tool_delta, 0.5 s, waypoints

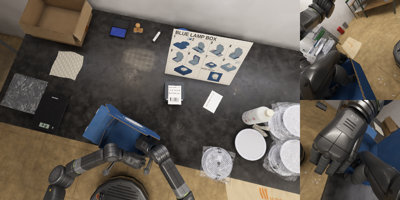R -31 1088 -25, 9 99 -5, -87 10 49, 23, tips 15 29 124, 21 67 125, 4 68 125, -13 67 121, -27 65 109. L -74 1088 -104, 12 99 3, -87 9 48, 31, tips 15 -23 124, 21 -69 125, 4 -70 125, -13 -70 122, -28 -72 109. Base. Camera 1113, 0 97 23, 100 0 0

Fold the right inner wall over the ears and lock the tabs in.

R501498500496500499481t503527490i499484495m501491498r500496499l500500500 L501497501496500500491t500500500i500509500m500509500r500509500l500510500 B500500500
